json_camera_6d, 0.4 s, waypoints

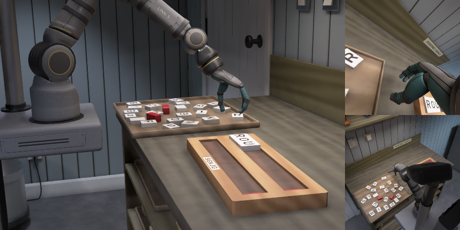R 168 -19 1373, 1 97 23, 94 6 -32, 41, tips 13 12 105, 18 67 106, 4 66 106. Base. Camera 369, -3 -97 -23
{"arm": {"position": [0.168, -0.019, 1.373], "rotation": [0.330, -0.219, 0.918, 0.944, 0.063, -0.324], "gripper": 0.041, "thumb": [0.013, 0.012, 0.105], "index": [0.018, 0.067, 0.106], "middle": [0.004, 0.066, 0.106]}, "base": [0.000, 0.000, 0.000]}

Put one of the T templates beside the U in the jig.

{"arm": {"position": [0.162, -0.058, 1.539], "rotation": [0.647, -0.183, 0.740, 0.762, 0.131, -0.634], "gripper": 0.041, "thumb": [0.013, 0.012, 0.105], "index": [0.018, 0.066, 0.106], "middle": [0.004, 0.065, 0.106]}, "base": [0.000, 0.000, 0.000]}
